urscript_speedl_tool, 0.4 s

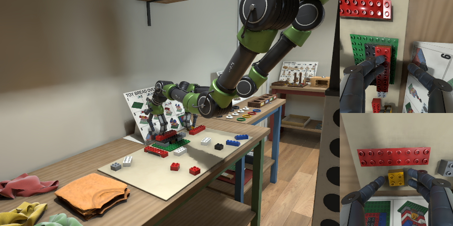R 103 478 1474, -1 100 -1, -57 -2 -82, 44, tips 0 -31 146, 12 30 147, -12 30 147. L -84 434 1291, 1 100 -1, -75 1 67, 46, tips 0 32 145, 12 -32 149, -12 -32 149. Base. Camera 1317, -1 26 97, 100 4 0

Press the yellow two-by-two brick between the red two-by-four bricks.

speedl(in_tool([0.003, 0.000, 0.003, 0.00, 0.00, 0.00]), a=5) # right
rq_move(166) # right
set_thumb([0.000, 0.000, 0.000]) # right
set_index([0.000, 0.000, 0.000]) # right
set_middle([0.000, 0.000, 0.000]) # right
speedl(in_tool([0.000, -0.003, -0.007, 0.00, 0.00, 0.00]), a=5) # left
rq_move(163) # left
set_thumb([0.000, 0.000, 0.000]) # left
set_index([0.000, 0.002, -0.003]) # left
set_middle([0.000, 0.001, -0.005]) # left
set_base([0.001, 0.000, -0.002])
